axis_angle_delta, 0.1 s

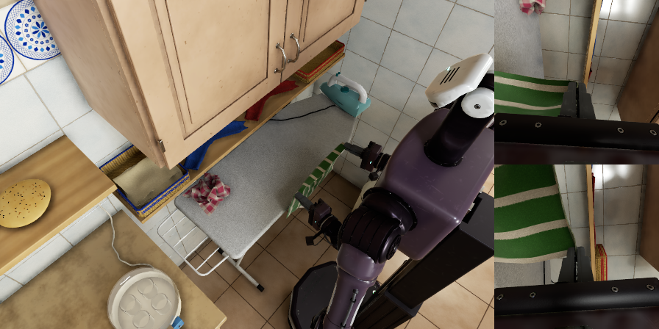R 338 -244 1090, 99 9 -8, 8 0 100, 2. L 341 58 1091, 98 -18 -7, 8 0 100, 2. Base. Camera 51 623 2140, 40 -42 -81, -74 -67 -2

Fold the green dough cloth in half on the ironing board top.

right position: 0.0 0.0 0.0; rotation: -0.25 0.97 0.00 0.1; gripper: 0.0
left position: 0.0 0.0 0.0; rotation: -0.14 0.97 0.17 0.1; gripper: 0.0
base: 0.0 0.0 0.0
